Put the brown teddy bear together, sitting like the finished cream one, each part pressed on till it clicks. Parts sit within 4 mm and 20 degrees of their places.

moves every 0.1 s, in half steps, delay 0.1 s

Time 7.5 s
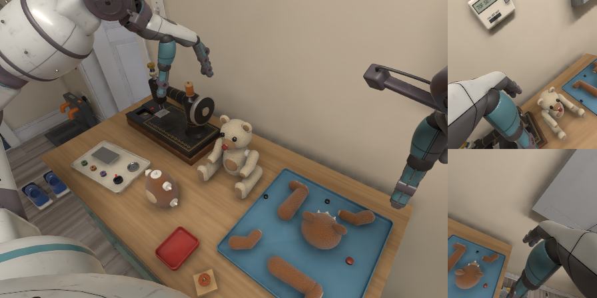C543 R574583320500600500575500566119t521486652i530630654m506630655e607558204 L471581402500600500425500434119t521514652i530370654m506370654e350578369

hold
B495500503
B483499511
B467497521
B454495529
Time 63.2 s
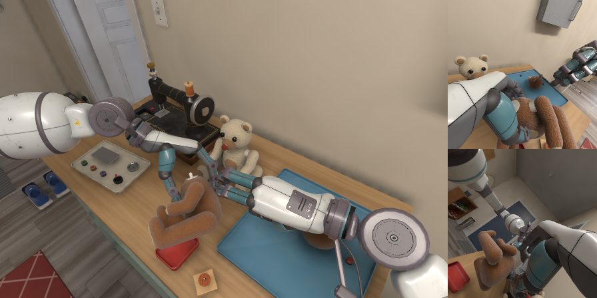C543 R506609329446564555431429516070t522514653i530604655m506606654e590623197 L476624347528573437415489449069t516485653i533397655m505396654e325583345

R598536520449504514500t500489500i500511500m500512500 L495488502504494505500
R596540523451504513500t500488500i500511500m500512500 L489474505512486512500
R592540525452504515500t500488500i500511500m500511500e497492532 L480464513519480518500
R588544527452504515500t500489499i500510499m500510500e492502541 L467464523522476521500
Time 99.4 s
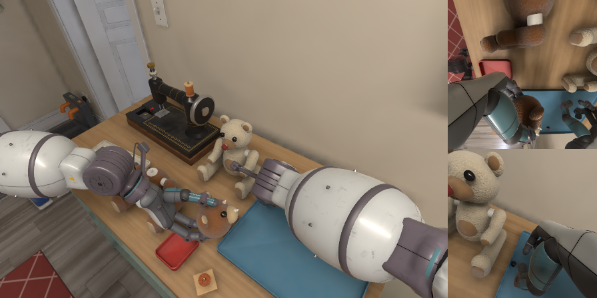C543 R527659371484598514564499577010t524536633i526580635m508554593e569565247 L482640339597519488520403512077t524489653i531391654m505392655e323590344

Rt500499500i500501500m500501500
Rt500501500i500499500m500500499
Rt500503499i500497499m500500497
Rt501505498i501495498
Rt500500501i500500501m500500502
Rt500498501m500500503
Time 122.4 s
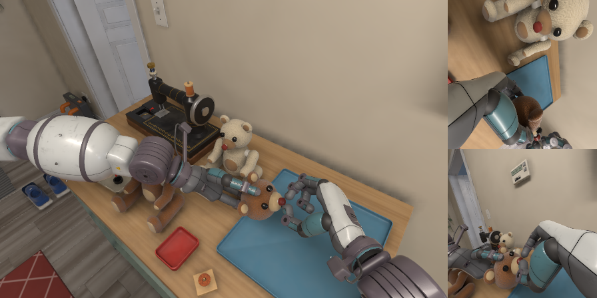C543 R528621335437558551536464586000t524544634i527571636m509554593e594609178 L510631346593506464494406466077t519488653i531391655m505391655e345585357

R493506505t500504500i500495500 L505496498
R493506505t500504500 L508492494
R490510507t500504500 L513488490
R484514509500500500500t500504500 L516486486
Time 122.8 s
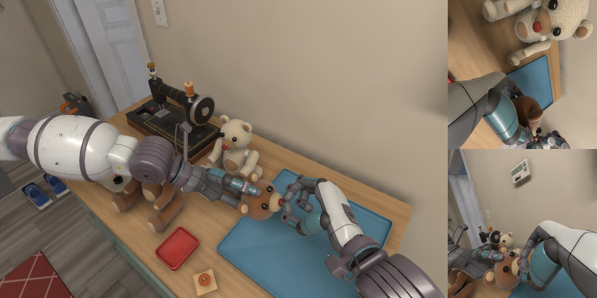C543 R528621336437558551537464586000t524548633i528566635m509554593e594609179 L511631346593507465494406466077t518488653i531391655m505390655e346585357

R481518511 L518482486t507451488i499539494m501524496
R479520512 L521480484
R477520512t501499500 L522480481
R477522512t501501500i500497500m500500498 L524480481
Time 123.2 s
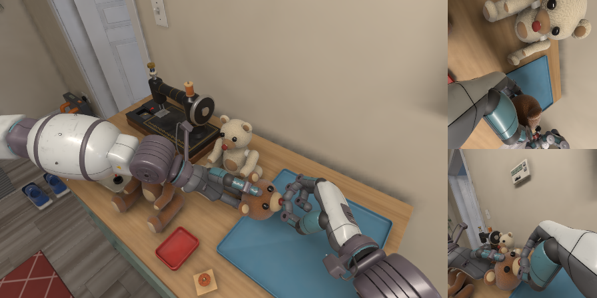C543 R527622336437558552537464585000t523549632i528566634m509554593e594610180 L511630346593508465496406466077t519484653i532387654m505387654e346584357

Rt502503499i501496499m500499496
R477520512
Rt502504501m500500496
Rm500500496 L521482482
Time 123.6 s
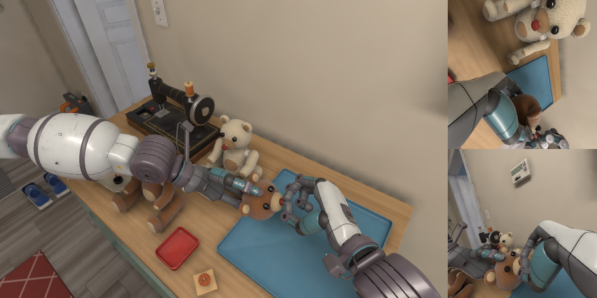C543 R527622337437558552537464586000t523549629i529565632m509553589e594611180 L511630346593508466496406466077t519484653i532387654m505386654e347583357

R479518507m500500496 L518484486
R486512502 L511492491
R495504498m500500496 L504500498
R504496494 L499504503
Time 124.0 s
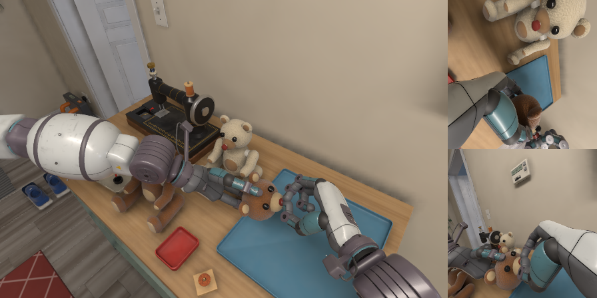C543 R527622336437558552537464586000t523550630i529565633m509553585e594610179 L511630346593508465495406466077t519485653i532388654m505387654e347583357

R514488487t502501501i500498500 L495506504
R527476477t501495501i499505500m500500503e503460468 Lt506450488i498538495m501522497
R538464468t501487503i498514501m500500508 L497500503503504501500
R547456462t500484502i497518501m500499509 L493488505504512505500
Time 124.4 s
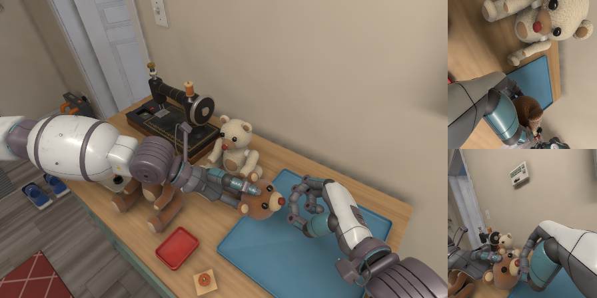C543 R531618333437558551537464586000t524547632i528567634m509553584e594606176 L510631346593507464494406466077t520488653i531391654m505391655e345584357

R547458462m500501508 L488478512508522509500
R535466471 L477468521513534514500
R523478483t500498499 L464462527516542517500e497494497
R517486488 L453458532517546519500e499492498
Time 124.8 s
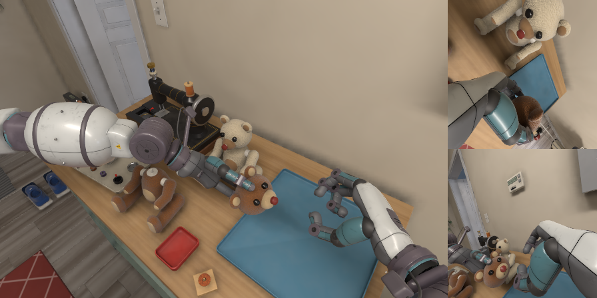C543 R539610326437558552537464586015t524533634i525583635m509554593e594597166 L506626349584517448494408460077t520488653i531391654m505391655e345583356

R513488490 L446458532517546519500e504490500
R511490491 L443458534517546519500
R511492491 L439462536517546519500
R510492493 L438462538518546521500
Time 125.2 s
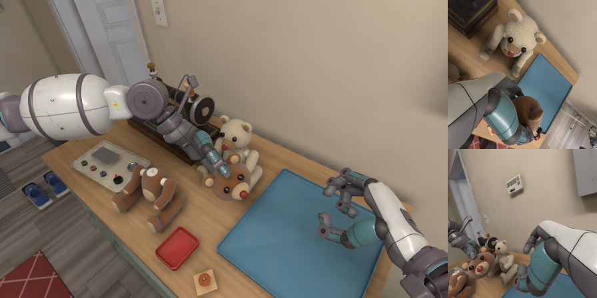C543 R543608323437558551537464586016t524533633i525584635m509554593e593596162 L492617356556537426491414451077t520488653i531391654m505391655e345579356

R508492494 L436464537518544521500
R507492495 L434466538518544521500e522480506
R506494493 L431470537518546521500
R505494496 L431474537518546521500
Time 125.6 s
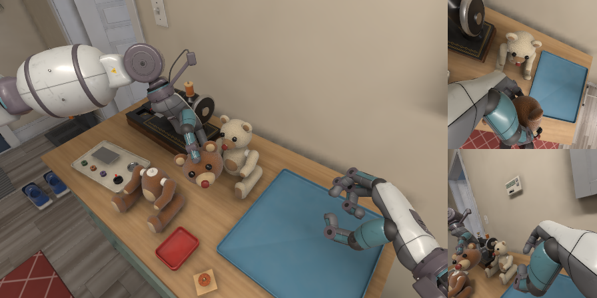C543 R544606322437558551537464586016t524533633i525584635m509554593e593597160 L476611363524553418486419444077t520488653i531391654m505391655e349575357

R505494496 L429476538518546521500
R505496496 L427482539518546521500
R503496497 L427490539518546521500e514486502
R504498498 L428498536518546521500
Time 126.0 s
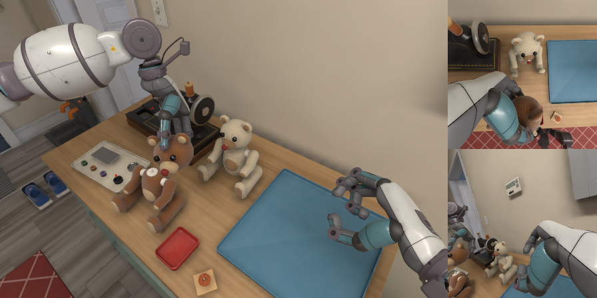C543 R545605321437558551537464586016t524533633i525584635m509554593e593597160 L461607370494562422479423440077t520488653i531391654m505391655e351571357

R504498498 L427514537515542520500e498482495
L426538535514534516500t504448488e483488490
R501496497 L437552530510524513500e474508492
L462554519
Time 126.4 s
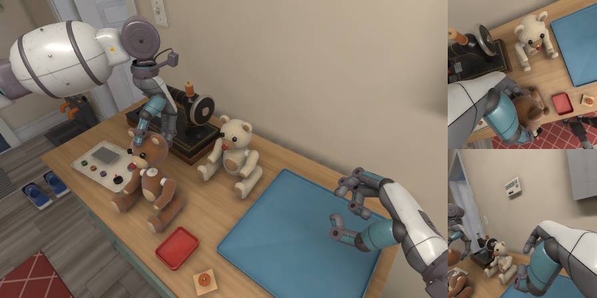C543 R546605321437558551536464586016t524533633i525584635m509554593e593597159 L443614378464567435471426439077t518489653i531392654m505391655e349569356

L486542508
L497522503
hold
L501498497502500499500
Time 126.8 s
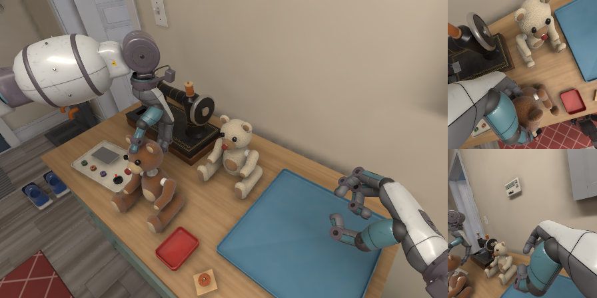C543 R546605321437558551537464586016t524533633i525584635m509554593e593597159 L442619380463567436471426439077t518489653i531392654m505391655e347571356

hold
L500500500
L501506502
L501520502499500503500
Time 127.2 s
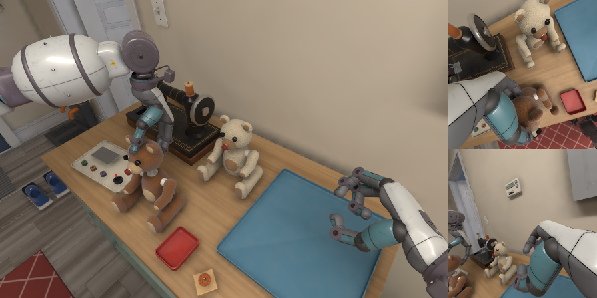C543 R546605321437558551537464586016t524533633i525584635m509554593e593597159 L442620379463568436470427439077t518489653i531392654m505391655e347571355

L501528502t507448487i498535495
L501524502
L501516502
L500514500
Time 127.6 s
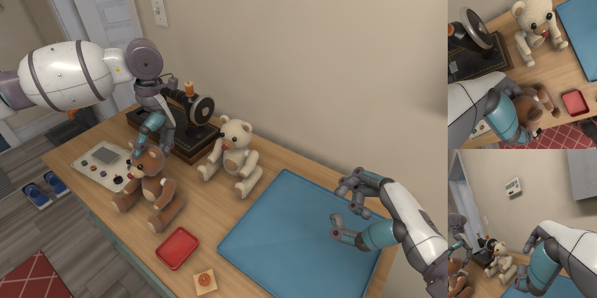C543 R546605321437558551537464586016t524533633i525584635m509554593e593597159 L442624380462567436471426439077t518489653i531392654m505391655e348572356

L500514500
L500518500
L500524500t506449488m501519497
L498528501
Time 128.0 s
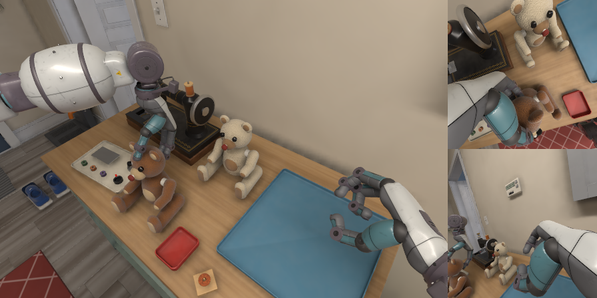C543 R546604320437558551537464586016t524533633i525584635m509554593e593596159 L442626380462567436471426439077t518492653i531395654m505394654e348573356

L497530499
L497528499t507446489i499534495m501518497
hold
L497514497
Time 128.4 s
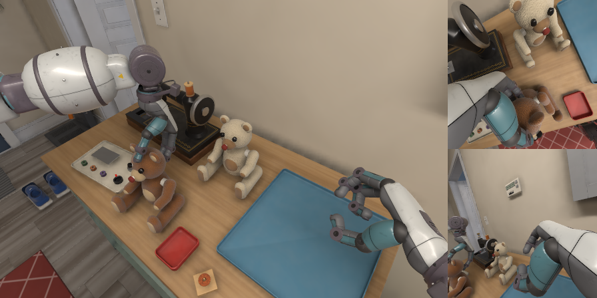C543 R546604320437558551536464586016t524533633i525584635m509554593e593596159 L442628380462567436471426439077t517495653i531398654m505397654e348573356

L495504498e490510498
L495496498
L497492497
L499490498
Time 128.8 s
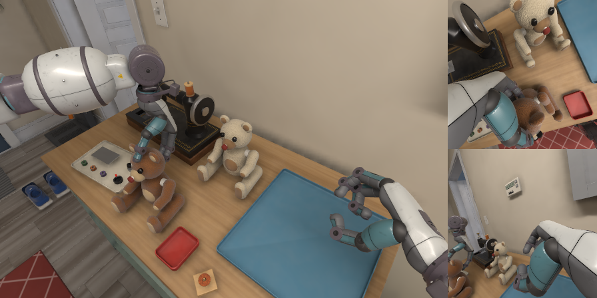C543 R546605321437558551537464586016t524533633i525584635m509554593e593597159 L442628380462567436471426439077t517494653i531397655m505396654e348574356

L500490500t507445489i498533494m501517497
hold
L502496499
hold
L500498500
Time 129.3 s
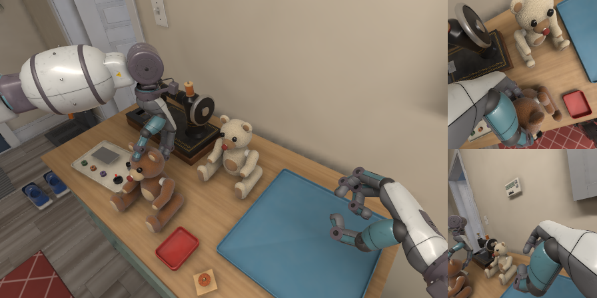C543 R546605321437558551537464586016t524533633i525584635m509554593e593597159 L442627380462567436471426439077t517494653i531397655m506396654e347573356

hold
L500502500
L500506500t506451493i498530495m501516497
L500506500t502477499i499514499m500507499
Lt500501500i500500501m500500501
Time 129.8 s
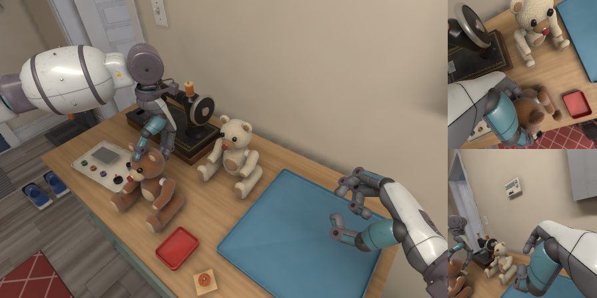C543 R546605321437558551537464586016t524533633i525584635m509554593e593597159 L442627380462567436471426439077t517494653i531397655m506396654e347573356

Li500499500m500499500
hold
Lt500499500i500500499m500500499
Lt500501500i500499500m500499500
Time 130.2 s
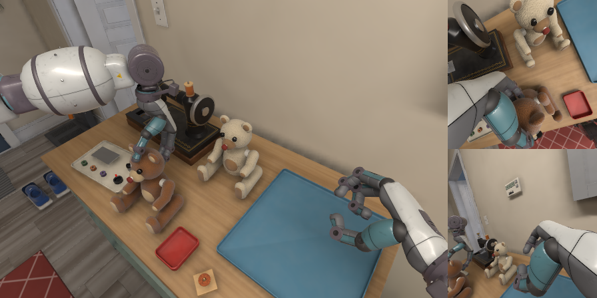C543 R546605321437558551537464586016t524533633i525584635m509554593e593597159 L442628380462567436471426439081t517496653i531395655m505394655e347574356

Lt501504500i500495500m500495500
Lt503506500i499490500m501490500
Li499489500m501489500
Lt503505500i499489499m500489499
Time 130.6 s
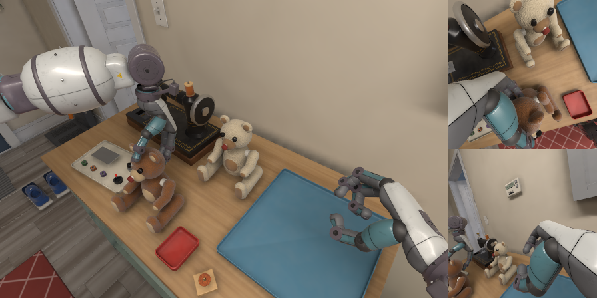C543 R546605321437558551537464586016t524533633i525584635m509554593e593597159 L442627380462567436471426439089t518499653i531390655m505389655e348573356

Li499493500m500493500
Li499497500m500497500
hold
hold
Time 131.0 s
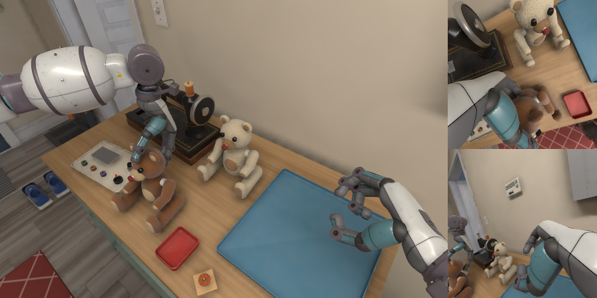C543 R546605321437558551537464586016t524533633i525584635m509554593e593597159 L442627380462567436471426439105t521504653i530379655m506379655e348573356

L505492507t500504501i500497500m500497500
L510480517t500507500i500494500m500494500
L519456533
L527430547
L529410546
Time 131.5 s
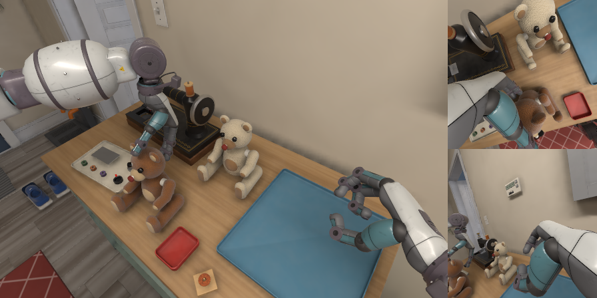C543 R546605321437558551537464586016t524533633i525584635m509554593e593597159 L444621385462567436471426439117t521511653i530373654m506373655e354569358

L524402535e548438499
L514414522e537428490
L507432510
L499462503
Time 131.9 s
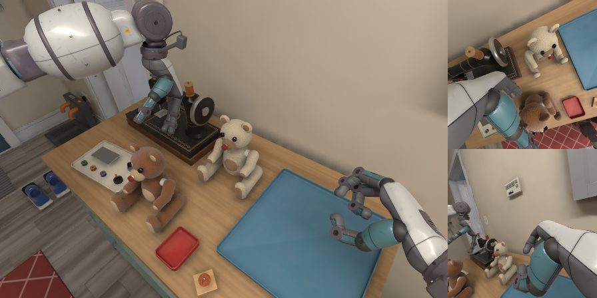C543 R546605321437558551536464586016t524533633i525584635m509554593e593597159 L449604391462567436471426439118t521511653i530373654m506373655e361559357

L498488501
hold
hold
hold
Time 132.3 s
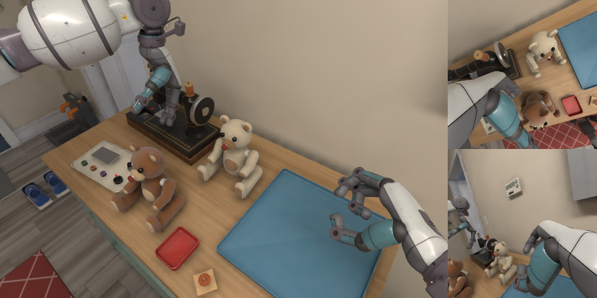C543 R546605321437558551537464586016t524533633i525584635m509554593e593597159 L449599392462567436471426439118t521511653i530373654m506373655e362556356

hold
hold
hold
hold
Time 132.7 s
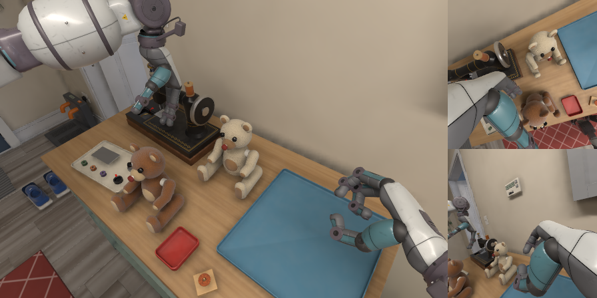C543 R546605321437558551537464586016t524533633i525584635m509554593e593597159 L449599392462567436471426439118t521511653i530373654m506373655e362556356

hold
hold
hold
hold
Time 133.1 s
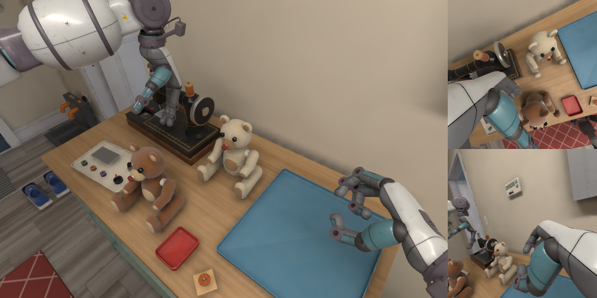C543 R546605321437558551537464586016t524533633i525584635m509554593e593597159 L449599392462567436471426439118t521511653i530373654m506373655e362556356

hold
hold
hold
hold
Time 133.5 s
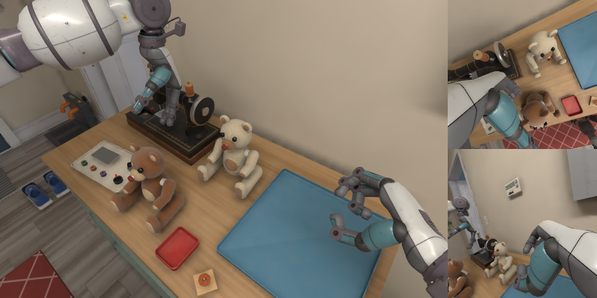C543 R546605321437558551537464586016t524533633i525584635m509554593e593597159 L449599392462567436471426439118t521511653i530373654m506373655e362556356

done
